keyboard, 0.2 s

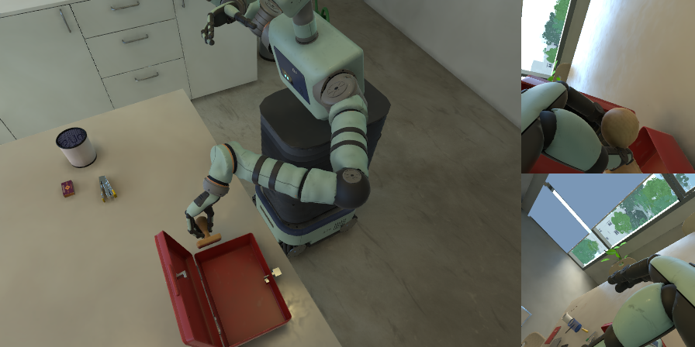R -63 402 715, 44 3 -90, -90 2 -43, 81, tips 13 -10 103, 18 89 104, 3 90 105. L -147 787 440, 12 91 -39, 86 10 51, 9, tips 13 -24 105, 18 -45 106, 3 -47 105. Camera 907, 0 78 62, 100 0 0

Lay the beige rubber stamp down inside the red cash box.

L> d30 f5 s33 k6 e2 l5 x9
